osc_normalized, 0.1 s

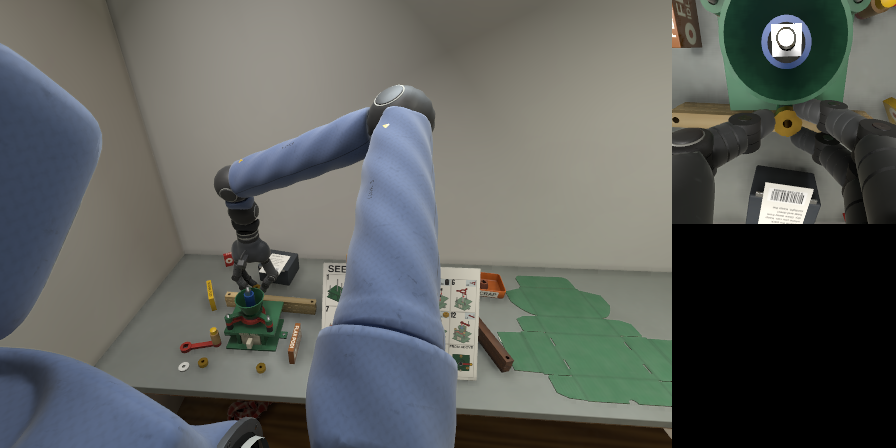R 688 140 139, 0 -1 -100, -5 100 -1, 13, tips 0 -19 176, 15 17 178, -15 17 178. Base. Camera 10 -239 798, 84 16 -51, 19 -98 -1

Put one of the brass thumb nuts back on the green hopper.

[0.000, 0.000, -0.005, 0.000, 0.000, 0.000, 1.00, 0.000, 0.000, 0.000, 0.000, 0.000, 0.000, 0.000, 0.000, 0.000, 0.000, 0.000, 0.000]
